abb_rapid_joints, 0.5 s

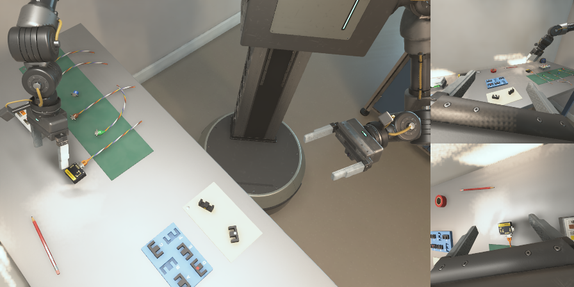R joints 62 93 -73 100 -51 -8 -44, 448 -646 969, 47 -6 -88, -59 -77 -26, 110. L joints 24 22 -20 131 -53 -19 -132, 468 16 1107, 41 -91 -7, -89 -39 -24, 110. Torso joints 780. Camera 880 -272 1855, -49 5 -87, -5 100 8
T_ROB_R: MoveAbsJ [61.9,92.7,-73.4,100.2,-50.9,-7.6,-43.6], vmax, fine, tool0;
T_ROB_R: g_MoveTo 110.0;
T_ROB_L: MoveAbsJ [24.3,21.9,-19.9,130.8,-53.2,-19.1,-131.9], vmax, fine, tool0;
T_ROB_L: g_MoveTo 110.0;
Set_torso [780.1];

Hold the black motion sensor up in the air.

T_ROB_R: MoveAbsJ [74.4,78.2,-84.7,88.8,-69.3,-14.4,-39.8], vmax, fine, tool0;
T_ROB_L: MoveAbsJ [24.2,21.8,-19.8,130.8,-53.4,-19.1,-132.0], vmax, fine, tool0;
